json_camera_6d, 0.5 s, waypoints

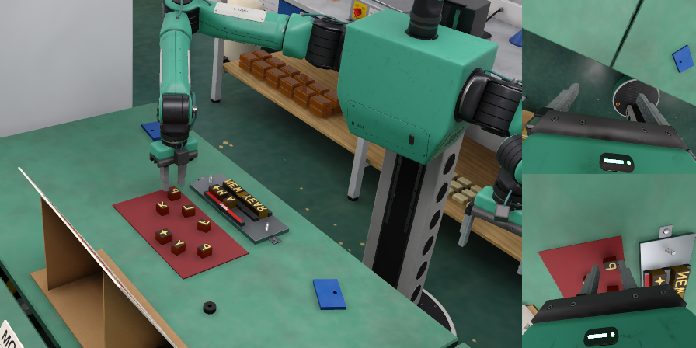R -222 24 1858, -9 85 52, 80 -25 55, 36. L 444 151 1412, -9 85 52, -78 -39 49, 110. Base. Camera 1055, 9 -85 -52
{"right": {"position": [-0.222, 0.024, 1.858], "rotation": [-0.596, -0.463, 0.657, 0.798, -0.251, 0.547], "gripper": 0.036}, "left": {"position": [0.444, 0.151, 1.412], "rotation": [-0.622, 0.361, -0.695, -0.777, -0.389, 0.495], "gripper": 0.110}, "base": [0.000, 0.000, 0.000]}

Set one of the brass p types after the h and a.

{"right": {"position": [-0.222, 0.040, 1.870], "rotation": [-0.609, -0.459, 0.648, 0.789, -0.259, 0.557], "gripper": 0.036}, "left": {"position": [0.444, 0.151, 1.412], "rotation": [-0.622, 0.361, -0.694, -0.777, -0.388, 0.495], "gripper": 0.110}, "base": [0.000, 0.000, 0.000]}
